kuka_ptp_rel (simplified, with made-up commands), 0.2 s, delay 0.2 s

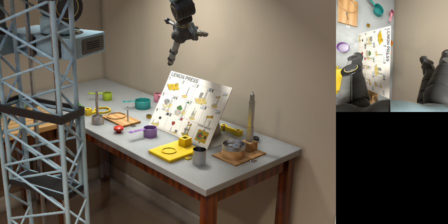R joints 28 35 -17 128 -86 -46 68, 600 -259 417, 61 27 -74, 79 -33 52, 152, tips 0 -93 176, 30 125 157, 0 90 178, -30 125 157. Torso joints 772. Base. Camera -1373 -1223 851, 84 44 -32, 47 -88 1

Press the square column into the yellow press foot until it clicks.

PTP_REL {A1 3.85, A2 1.02, A3 2.40, A4 0.16, A5 2.20, A6 0.30, A7 0.30}
SET_torso({t1 1.0})
